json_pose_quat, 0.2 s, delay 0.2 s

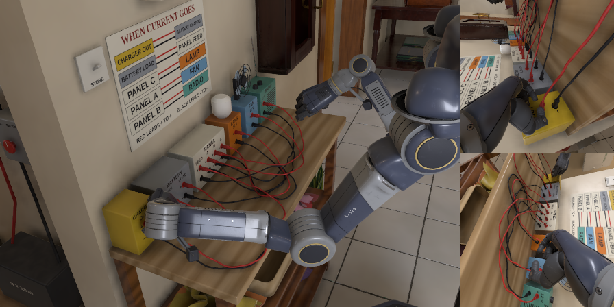R 460 -253 123, 57 -29 -77, 45 89 0, 8, tips 18 30 107, 18 64 107, 7 43 74, -10 40 66, -21 39 60. L 652 317 79, 76 -2 -65, 2 100 0, 9, tips 21 -29 108, 18 -61 107, 6 -46 63, -10 -44 56, -22 -42 51. Base. Camera 60 919 757, 43 -74 -52, -88 -46 -7
{"right": {"position": [0.460, -0.253, 0.123], "rotation": [0.332, 0.217, 0.915, -0.078], "gripper": 0.008, "thumb": [0.018, 0.030, 0.107], "index": [0.018, 0.064, 0.107], "middle": [0.007, 0.043, 0.074], "ring": [-0.010, 0.040, 0.066], "little": [-0.021, 0.039, 0.060]}, "left": {"position": [0.652, 0.317, 0.079], "rotation": [0.420, 0.011, 0.908, -0.006], "gripper": 0.009, "thumb": [0.021, -0.029, 0.108], "index": [0.018, -0.061, 0.107], "middle": [0.006, -0.046, 0.063], "ring": [-0.010, -0.044, 0.056], "little": [-0.022, -0.042, 0.051]}, "base": [0.000, 0.000, 0.000]}

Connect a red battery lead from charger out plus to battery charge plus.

{"right": {"thumb": [0.018, 0.030, 0.106], "middle": [0.007, 0.043, 0.075], "ring": [-0.010, 0.041, 0.066]}, "left": {"position": [0.581, 0.295, 0.101], "rotation": [0.392, -0.070, 0.917, 0.023], "gripper": 0.008, "thumb": [0.018, -0.030, 0.106], "index": [0.017, -0.063, 0.108], "middle": [0.006, -0.044, 0.073], "ring": [-0.010, -0.041, 0.064], "little": [-0.021, -0.038, 0.057]}}
